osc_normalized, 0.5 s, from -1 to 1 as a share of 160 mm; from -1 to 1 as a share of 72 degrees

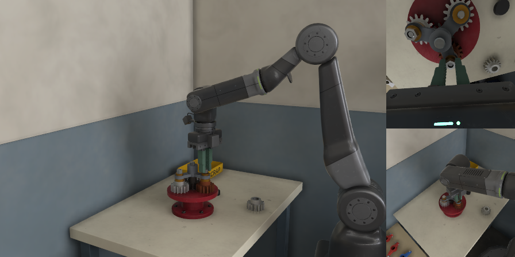R 521 -60 955, 0 0 -100, -39 -92 0, 16. Base. Camera 103 1085 1347, 36 -91 -21, -93 -37 -1

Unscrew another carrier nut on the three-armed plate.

[0.000, 0.000, 0.000, 0.000, 0.000, 0.002, 0.45, 0.000, 0.000, 0.000]
